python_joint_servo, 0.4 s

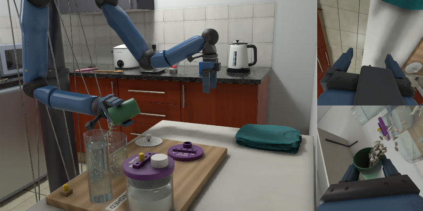R joints -1 -17 103 -107 -39 37, 502 -341 212, 80 -59 13, 31 21 -93, 60. L joints 2 30 85 0 -115 -2, 596 230 185, 0 0 -100, 0 -100 0, 94. Torso joints 738. Base. Camera 996 -1082 456, -44 87 -25, 90 44 -4
right.servo_j([-0.022, -0.295, 1.792, -1.872, -0.686, 0.644])
right.gripper.move(0.060)
left.servo_j([0.027, 0.522, 1.491, 0.000, -2.011, -0.027])
left.gripper.move(0.094)
torso.move(0.738)
base.move(0.000, 0.000, 0.000)

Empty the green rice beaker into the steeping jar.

right.servo_j([-0.019, -0.295, 1.763, -1.976, -0.737, 0.916])
right.gripper.move(0.057)
